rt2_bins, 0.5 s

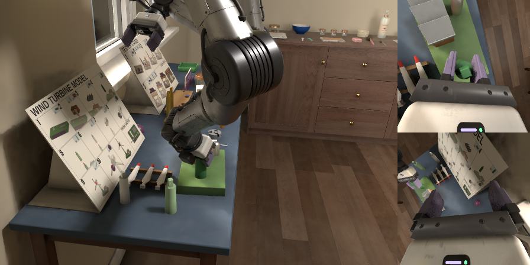R 281 -133 333, 13 75 -65, 99 -17 0, 94. L -17 52 86, -11 -63 -77, -99 17 0, 30. Base. Camera -332 881 581, 33 -84 -43, -92 -38 3

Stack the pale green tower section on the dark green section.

0 128 128 128 128 128 128 0 129 130 131 128 128 128 129 128 128 128
